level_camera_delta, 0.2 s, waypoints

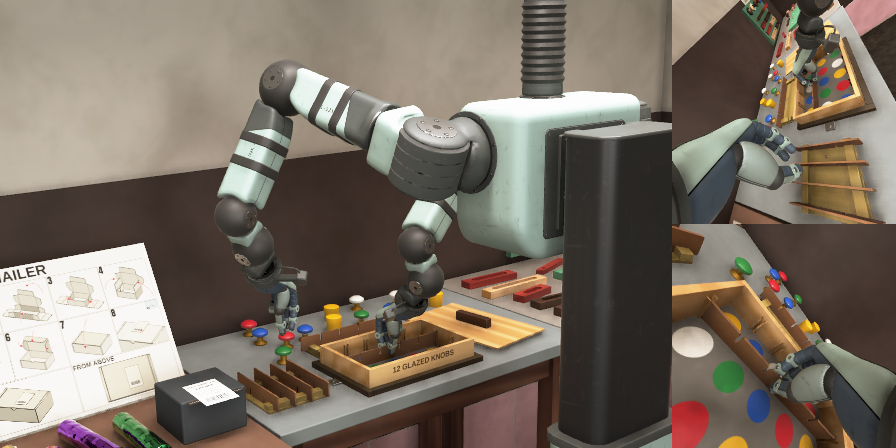R 91 646 1685, -1 100 7, -54 -6 84, 0, tips 12 36 105, 22 44 105, 5 45 104, -8 36 47. L -107 536 1522, 1 100 0, -29 0 -96, 13, tips 13 -26 104, 20 -52 105, 5 -52 105, -8 -34 55. Base. Camera 1451, -1 22 97, 100 3 0

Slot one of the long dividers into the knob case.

R501506500499500499500t506537476i494484492m499483490r500500500 L499500501500500500499t500500500i500500500m500500500r500500500 B500500500
